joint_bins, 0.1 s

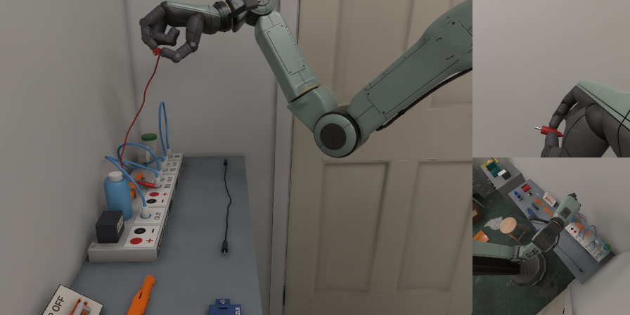R joints 4 36 109 56 -85 -5, 690 182 374, 16 67 -73, 72 42 55, 0, tips 21 44 128, 24 69 131, 8 54 76, -14 52 67. Torso joints 655. Base. Camera 106 768 467, 51 -77 -37, -84 -55 0

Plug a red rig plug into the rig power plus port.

128 134 125 128 126 131 0 128 128 128 128 128 128 128 128 128 128 128 128 128 128 128 128
